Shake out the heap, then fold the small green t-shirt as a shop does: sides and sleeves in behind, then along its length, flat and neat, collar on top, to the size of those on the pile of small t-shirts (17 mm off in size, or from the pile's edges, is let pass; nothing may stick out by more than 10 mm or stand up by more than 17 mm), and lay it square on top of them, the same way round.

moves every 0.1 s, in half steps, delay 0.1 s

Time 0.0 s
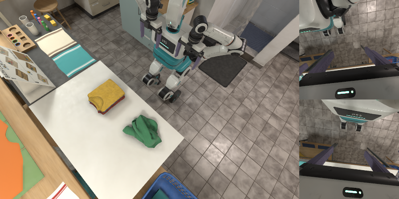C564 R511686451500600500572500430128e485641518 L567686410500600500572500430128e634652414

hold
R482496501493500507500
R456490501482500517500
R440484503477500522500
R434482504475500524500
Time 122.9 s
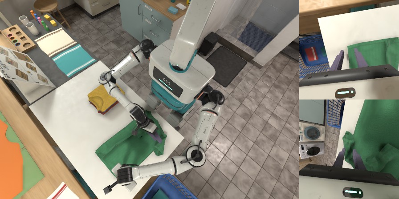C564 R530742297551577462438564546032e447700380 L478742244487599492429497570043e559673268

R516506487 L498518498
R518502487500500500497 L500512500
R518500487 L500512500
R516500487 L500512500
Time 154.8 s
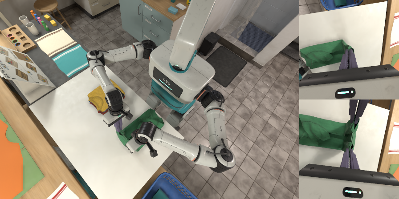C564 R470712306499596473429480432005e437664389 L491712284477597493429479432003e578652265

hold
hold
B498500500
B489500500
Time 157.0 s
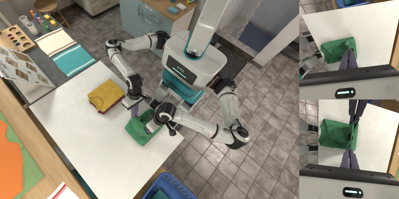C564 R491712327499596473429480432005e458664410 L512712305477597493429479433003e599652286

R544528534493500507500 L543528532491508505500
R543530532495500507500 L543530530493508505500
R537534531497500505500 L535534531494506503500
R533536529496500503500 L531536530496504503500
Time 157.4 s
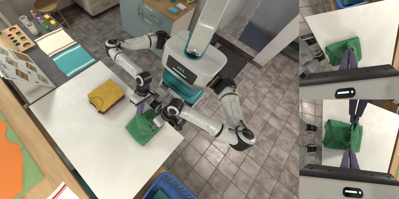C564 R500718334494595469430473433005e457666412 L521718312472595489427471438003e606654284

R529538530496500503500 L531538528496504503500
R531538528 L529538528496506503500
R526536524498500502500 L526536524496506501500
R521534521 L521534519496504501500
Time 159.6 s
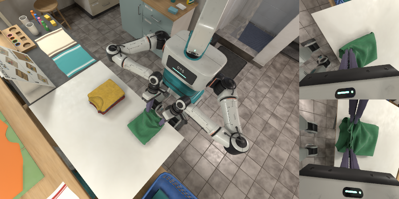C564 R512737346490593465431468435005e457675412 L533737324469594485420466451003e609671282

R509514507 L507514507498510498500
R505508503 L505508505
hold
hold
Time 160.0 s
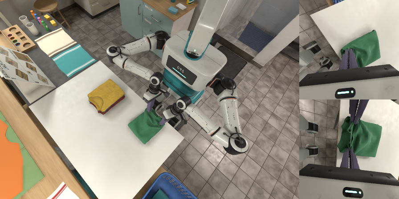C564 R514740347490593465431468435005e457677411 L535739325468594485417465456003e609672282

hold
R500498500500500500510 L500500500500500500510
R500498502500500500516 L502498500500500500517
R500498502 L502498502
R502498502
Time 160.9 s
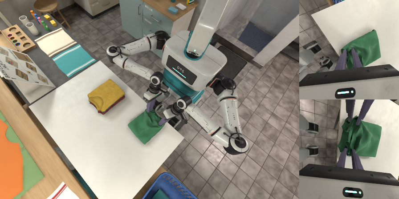C564 R515739347490593465431468435021e457677411 L535739326469594486417466456020e609672282

R507486507505500495500 L509486509503504493500
R509486509505500495500 L509486509503504493500
R509486509505500495500 L507486507505504493500
R507486509505498495506 L509486505505506493510
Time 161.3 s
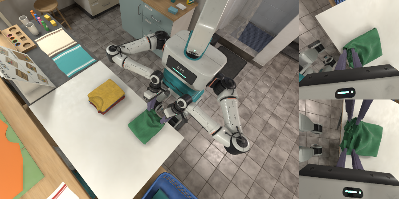C564 R516736349494595469430474433021e457675411 L537736327473596489414471458020e609670282

R491478520501488494500 L508478499503514495500
R474470528497478494512 L508468489503524495520
R467466534495474495500 L508464487503528495500
R469464533495472497506 L508466485504526497531
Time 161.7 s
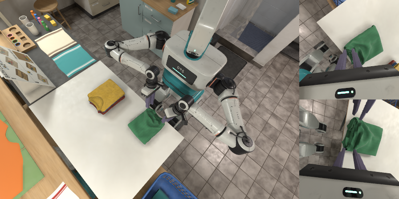C564 R513730354501595469437476426033e454674419 L539730326475597496408475469028e613668282

R469464533495472497500 L508466485501526496500
R470468531495476495500 L508468485501526496500
R481482519497486496500 L505480491502516498500
hold
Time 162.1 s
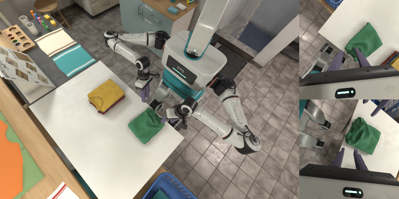C564 R507723361510593466451475416039e451673438 L541723323478597502403478487051e619666282

R500500500
L500500500
R500500498502498502500 L498500500500502500505
R506504489503486508500e502492471 L483504495499510496500
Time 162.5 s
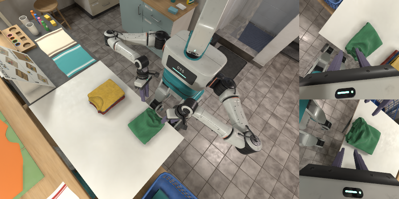C564 R506723361511594466452475416039e450673440 L541723323478597502403478488051e619666282

R513508482504474512500 L468508487499518494510
R515508477506470513500 L461510484497522492500
R515508477506468513500 L463508485497524492506
R515506477504468514500 L463506485497524494500
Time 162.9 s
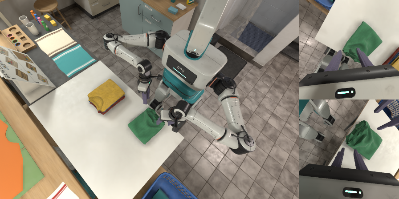C564 R509724357509596472472475407039e451672431 L534724320483598504401483502067e612666282

R513508478504470514500 L461508486497524494505
R514508475504470514500 L461508486497524494500
R514506475506468513500 L461506484497522494505
R515506477506468515500 L463506484497522494500
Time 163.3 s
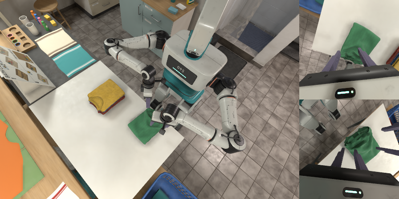C564 R512726352505597477497477403039e454670420 L525726317489599505403488520077e602666283

R515508477504468514497 L461508486497524494506e457494511
R513508478504470514500e518486461 L461508484497524494500
R513506478504470514500 L461506486497522494500
R515508477506468511500 L462512490497522494500
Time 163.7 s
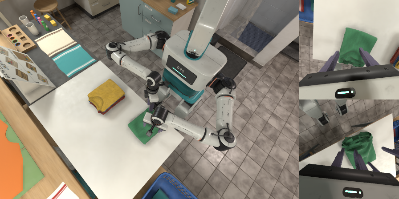C564 R515728347499598482523483404036e459668409 L517727314495600505408494538083e592665285

R513512480507468509500 L461516494499522496503
R511514480507468507500 L461516496503522495500
R511512480505468507500 L463516498503522495500
R511512480505468509500 L461518498501522496500
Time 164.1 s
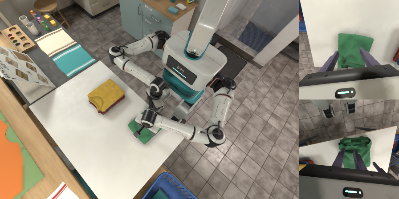C564 R518730342496599487547490412036e463667401 L508731312501600506415497553086e582667289

R511514480507466509500 L461518496501522496503
R513514480507466507500 L461516496501522496500
R511514480505470507500 L465518497501522496500
R506518489503482506500 L478522499502514498500
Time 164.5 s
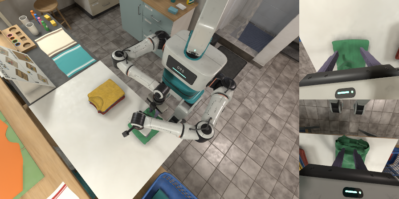C564 R521733338493599491568498427036e468668394 L500735312506600508426500567089e571669295

R502526498 L492524499500504500500
R500528498 L500526498
R500530500 L500526500
R500530500 L500526500
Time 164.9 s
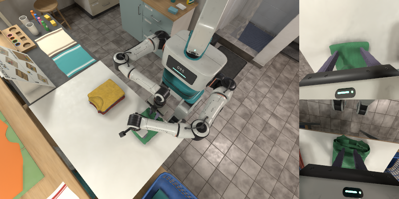C564 R521739337491599492572500430036e470670392 L498740311507599508428500570089e568672297

R500526500 L500526500
R500516500 L500516500
hold
hold
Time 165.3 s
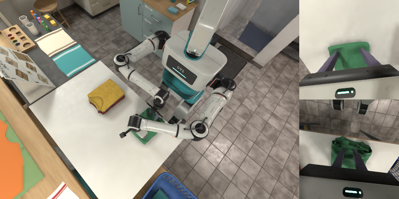C564 R521743337491599491572500430036e470673392 L498744311507599508428500570089e568674297

L500500500
R500500500
R500502500 L500504500
R500506500 L500506500
R502508502 L500508500
R502506502 L500506500
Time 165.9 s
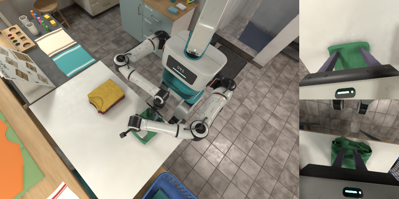C564 R521744337491599491572500430036e470673392 L498745311507599508428500570089e568674297

R505504505 L500504500
R507502509
R510502511
R510502511
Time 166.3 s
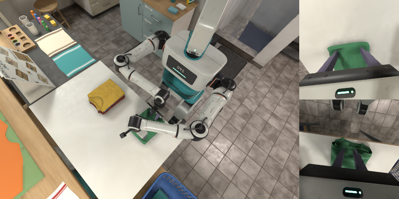C564 R522745338491599491572500430036e470673392 L498746311507599508428500570089e568675297

R510502511
R509502509
R509502509
R510500511
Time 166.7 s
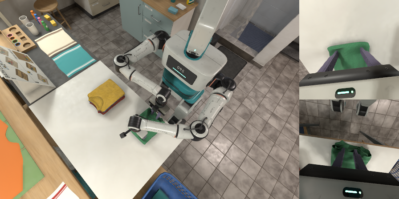C564 R524745340491599491572500430036e470673391 L498746311507599508428500570089e568675297

R510500511
R509500509
hold
R502500502
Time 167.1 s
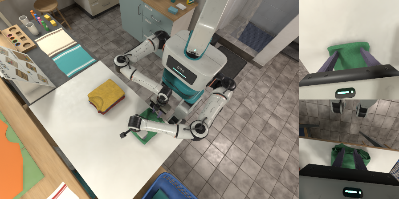C564 R527745342491599491572500430036e471674391 L498746311507599508428500570089e568675297

hold
hold
R500486500
R502472502
R503466504
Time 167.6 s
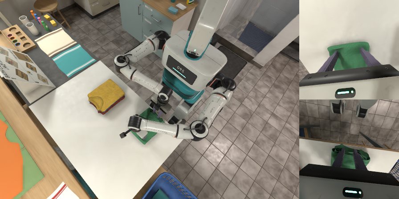C564 R527744343491599491572500430036e471673391 L498746311507599508428500570089e568675297

R502466502500500500525
R497470496
R495472491500500500540
R494474487500500500540
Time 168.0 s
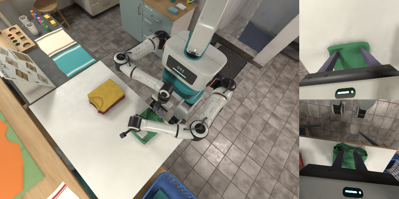C564 R527737343491599491572500430041e471669391 L498746311507599508428500570089e568675297

R494474487500500500540
R494474489500500500528
R494476489
R497486492
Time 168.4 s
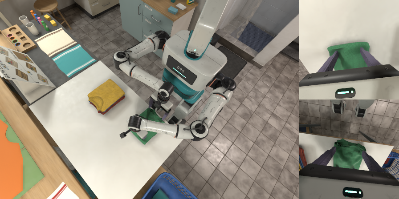C564 R526731340492599491572500430109e471666391 L498746311507599508428500570089e568675297

hold
hold
R480508477496502503500 L500502500
R460514452493502507503 L500504500
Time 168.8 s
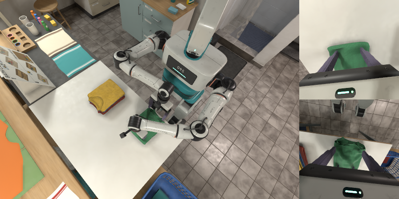C564 R525729339492599491572500430109e471665391 L498746311507599508428500570089e568675297

R452518441491502507500 L500506498
R455518444491502507500
R466524461 L500504500
R480530477
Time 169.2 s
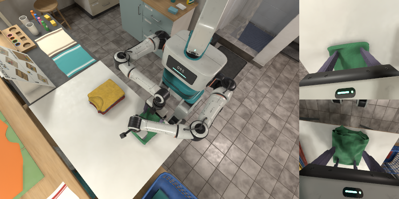C564 R516733328486598486571500429112e472667390 L498746311507599508428500570089e568675297

R485534484
R488532488
R495526495
R502518502
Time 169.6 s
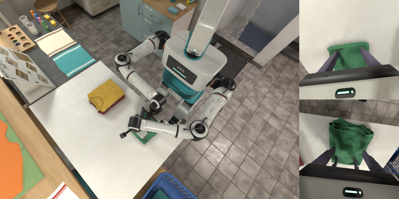C564 R512740324486598485570500429112e472670390 L498746311507599508428500570089e568675297

R507512505
R507512507
R510508511
R513504516
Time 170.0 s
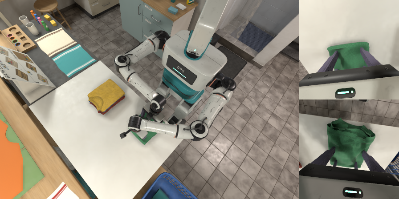C564 R513743325486598485571500429112e472672390 L498746311507599508428500570089e568675297

R515502516
R517502516
R517502516
R517500516
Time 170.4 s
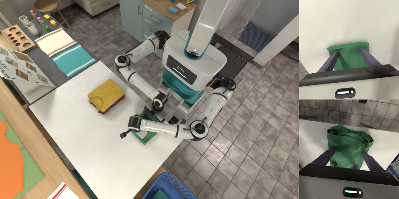C564 R517744328486598485570499429112e472672390 L498746311507599508428500570089e568675297

R517500516
R514500514
R509502509
hold
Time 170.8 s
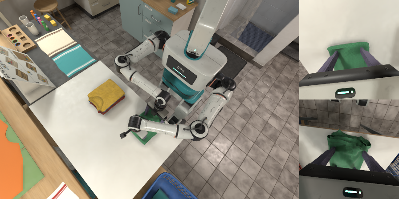C564 R520744332486598485570499429112e472672389 L498746311507599508428500570089e568675297

R500500500
hold
R500500500
R505500505
R512502512
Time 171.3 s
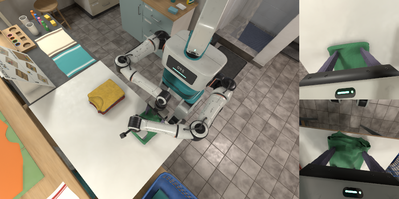C564 R521744332486598485570500429112e472672389 L498746311507599508428500570089e568675297

R514502514
R514502514
R515502516
R515502516
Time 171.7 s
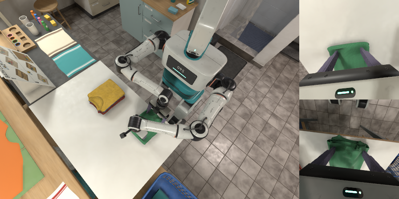C564 R523744335486598485570499429112e472672389 L498746311507599508428500570089e568675297

R514502514
R514500514
R514494514
R514486514
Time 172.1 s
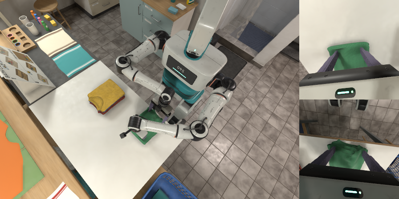C564 R527744338485598485570500429112e473672388 L498746311507599508428500570089e568675297

R507472507
R498460502
R496456499
R495460497
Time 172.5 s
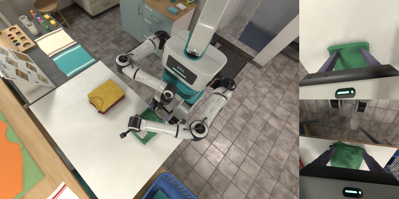C564 R528738340486598485570499429112e473669388 L498746311507599508428500570089e568675297

R498476498
hold
hold
hold
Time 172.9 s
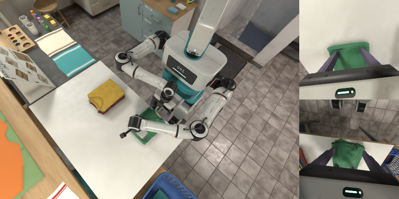C564 R528733340486598485570500429112e473666389 L498746311507599508428500570089e568675297

hold
R500502490503500495481
R503506481509498493462
R507506479511498490500
R507506479509498491460
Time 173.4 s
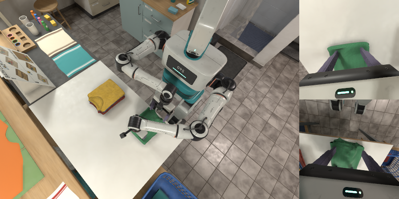C564 R528734337489599489571500430096e474667388 L498746311507599507428500570089e568675297

R505506481509498491470
R505506479509500491470
R505506479509500491500
R505508481509498491500
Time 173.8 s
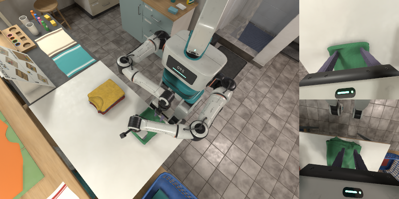C564 R529735333497600496571500430037e476670386 L498746311507599507428500570089e568675297

R502514490
R499522494502500500500
R500526498
R500526498
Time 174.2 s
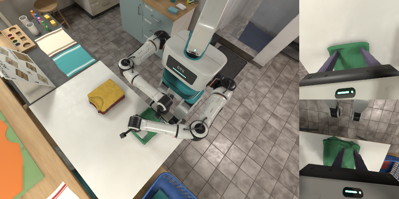C564 R530738330500600500572500430037e478672384 L498746311507599507428500570089e568675297

R498526500
R498524498500500500505
R498516498
hold
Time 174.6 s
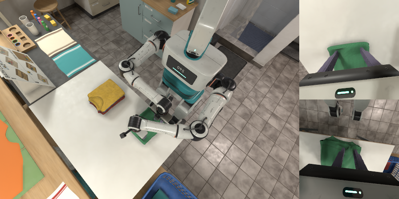C564 R530744330500600500572500430037e478675384 L498746311507599507428500570089e568675297

hold
R500500502
hold
hold
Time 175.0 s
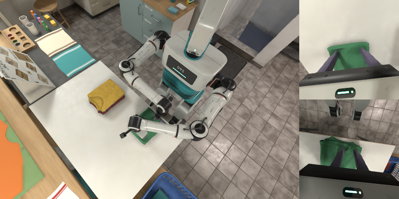C564 R530744330500600500572500430042e478676384 L498746311507599508428500570089e568675297

hold
hold
hold
hold
hold
hold
hold
hold
hold
hold
hold
hold
hold
hold
hold
hold
hold
hold
hold
hold
hold
hold
hold
hold
hold
hold
hold
hold
hold
hold
hold
hold
hold
hold
hold
hold
hold
hold
hold
hold
hold
hold
hold
R500500500500500500505
hold
R498502500
hold
hold
R500500500
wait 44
R500500500500500500505
hold
hold
hold
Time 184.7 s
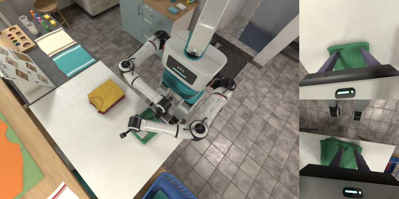C564 R530744331500600500572500430047e477676384 L498746311507599508428500570089e568675297

hold
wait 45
R500500502500500500505
hold
R498502500
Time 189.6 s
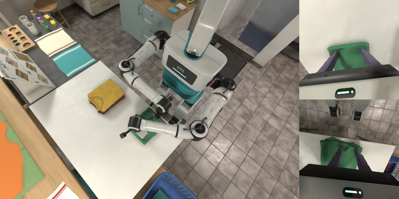C564 R530744331500600500572500430052e477676384 L498746311507599508428500570089e568675297

hold
hold
hold
R500502500 L500498500
R500506500 L500496500
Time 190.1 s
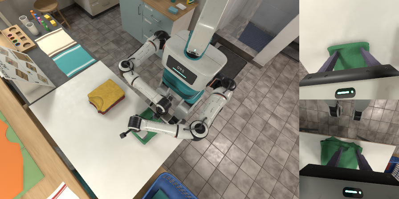C564 R529744331500600500572500430056e477676385 L498746311507599508428500570089e568675297

R503504504 L503498504
R505502507 L505500505
R507500507 L507500507
R507500507 L507500507
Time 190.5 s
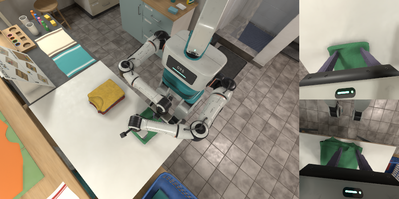C564 R530745332500600500572500430057e477676385 L499746312507599507428500570089e568675297

R507500507 L507500507
R507500507 L507500507
R507500507 L507500507
R507500507 L507500507
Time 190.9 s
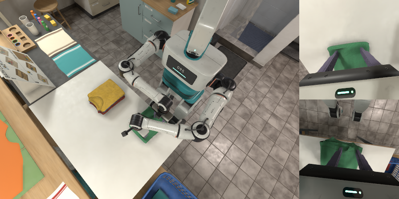C564 R531745333500600500572500430057e477676385 L500746314507599507428500570089e570675296

hold
hold
hold
B496500500
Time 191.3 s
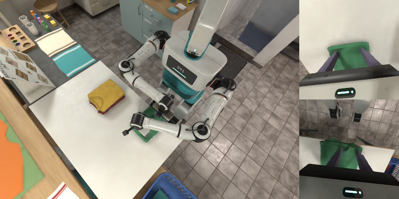C564 R532745334500600500572500430057e477676385 L501746314507599507428500570089e570675295

B485500500
R502500502 L502500502 B475500500
B472500500
B482500500
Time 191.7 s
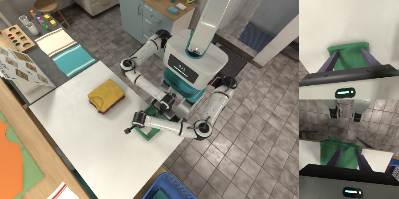C564 R536745338500600500572500430057e481676389 L505746318507599508428500570089e574675300

hold
hold
hold
hold
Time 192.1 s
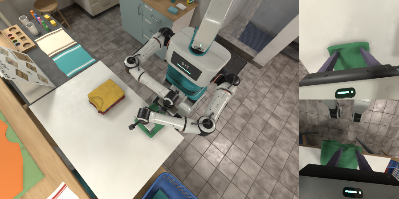C564 R540745341500600500572500430056e484676392 L508746322507599508428500570089e578675303

hold
hold
hold
hold
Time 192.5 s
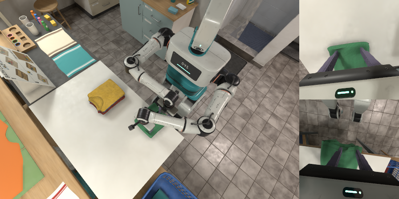C564 R540745341500600500572500430057e484676392 L508746322507599508428500570089e577675303

L500500500
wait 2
R500480502498500500500 L502476500500502502500
R501458504494500499500 L502450500501504504500
R501450506494500499500 L502440502503504506500
R499454506494500499503 L506446501503506506500
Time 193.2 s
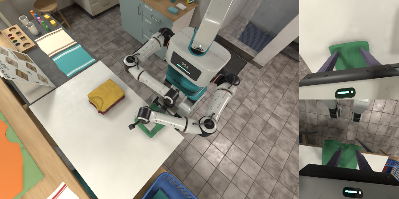C564 R540741342500600498572499430057e483674393 L509740322506600508429499571089e579672302

R495470509491500497500 L514464498501516508500
R492486513491500495505 L522484497500526512497
R488494516491500493500 L526492496500532514500
R489494518491500493508 L528492496500532512500
